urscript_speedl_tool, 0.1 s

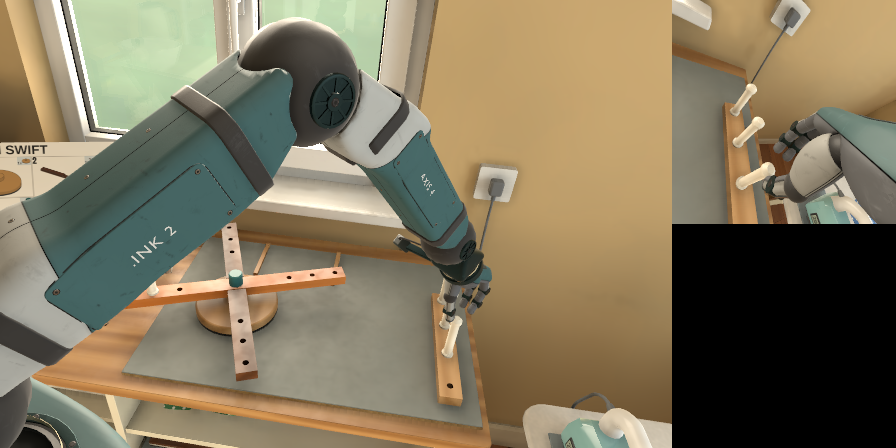R 259 563 619, 0 100 0, 78 0 62, 32, tips 15 23 124, 24 70 125, 6 70 126. Base. Camera 706, 4 54 84, 100 -7 0

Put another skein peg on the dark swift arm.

speedl(in_tool([0.000, -0.001, 0.058, 0.00, 0.00, 0.00]), a=5)
rq_move(168)
set_thumb([0.000, 0.000, 0.000])
set_index([0.000, 0.000, 0.000])
set_middle([0.000, 0.000, 0.000])
set_base([0.000, 0.000, 0.00])
